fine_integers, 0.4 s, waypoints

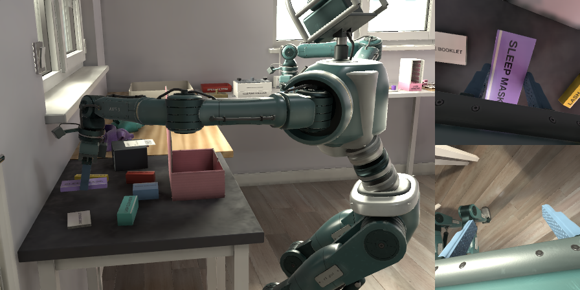R 314 -475 144, 0 0 -100, 0 -100 0, 110. L 623 400 58, 16 13 -98, 61 -79 0, 55. Base. Camera -205 1312 480, 41 -87 -26, -91 -42 -1
31370,-47478,14368,31414,-12,4,11000,62286,39988,5834,-28952,-9928,-2986,5497,0,0,0

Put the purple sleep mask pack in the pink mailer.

31371,-47476,14358,31415,-11,6,11000,53358,41902,14875,-30699,-3850,-3777,5300,-14,4,0
